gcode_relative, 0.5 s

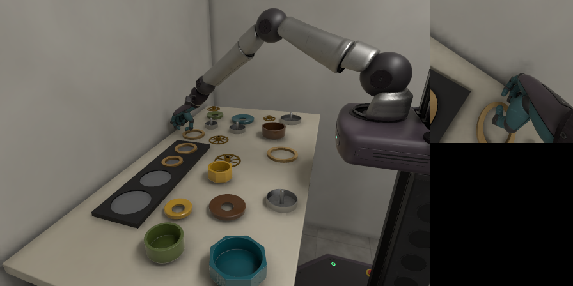R 763 -149 27, 1 0 -100, 100 -3 1, 12, tips 18 28 106, 18 66 108, 6 44 74, -10 40 66, -21 39 60. Base. Camera 191 835 490, 36 -83 -42, -93 -38 -5

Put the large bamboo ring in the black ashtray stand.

G91 G1 X3.7 Y-10.0 Z-8.3 A0.1 B0.2 C-0.6 S11.8
